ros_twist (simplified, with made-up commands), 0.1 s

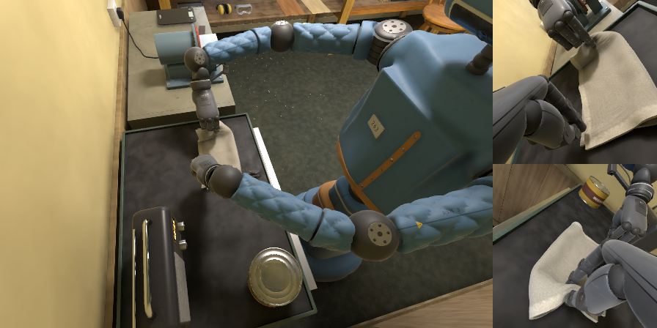R 596 -245 46, 0 3 -100, 0 100 3, 0, tips 15 38 124, 24 56 125, 6 45 64, -14 43 57. L 649 -57 40, 16 -8 -98, -27 96 -12, 0, tips 12 -44 122, 23 -46 123, 6 -45 64, -14 -42 56. Camera 644 303 670, -17 -51 -84, -97 25 4

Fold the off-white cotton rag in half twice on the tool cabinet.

right_twist: {linear: {x: 0.000, y: 0.000, z: 0.000}, angular: {x: 0.00, y: 0.00, z: 0.00}}
right_gripper: {position: 0.000}
right_thumb: {thumb_x: 0.000, thumb_y: 0.000, thumb_z: 0.000}
right_index: {index_x: 0.000, index_y: 0.000, index_z: 0.000}
right_middle: {middle_x: 0.000, middle_y: 0.000, middle_z: 0.000}
right_ring: {ring_x: 0.000, ring_y: 0.000, ring_z: 0.000}
left_twist: {linear: {x: 0.012, y: 0.038, z: 0.050}, angular: {x: 0.00, y: 0.00, z: 0.00}}
left_gripper: {position: 0.000}
left_thumb: {thumb_x: 0.000, thumb_y: 0.000, thumb_z: 0.000}
left_index: {index_x: 0.000, index_y: 0.000, index_z: 0.000}
left_middle: {middle_x: 0.000, middle_y: 0.000, middle_z: 0.000}
left_ring: {ring_x: 0.000, ring_y: 0.000, ring_z: 0.000}
